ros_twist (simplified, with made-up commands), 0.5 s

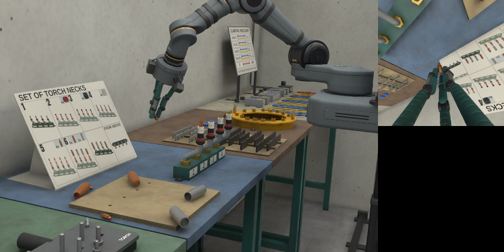R 648 194 172, 41 -18 -89, -4 98 -22, 14. Base. Camera -127 1627 475, 40 -89 -21, -91 -42 3

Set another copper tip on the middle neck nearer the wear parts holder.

twist: {linear: {x: -0.137, y: -0.008, z: 0.094}, angular: {x: -0.31, y: -0.63, z: -0.03}}
gripper: {position: 0.000}
cmd_vel: {linear: {x: 0.000, y: 0.000}, angular: {z: 0.000}}
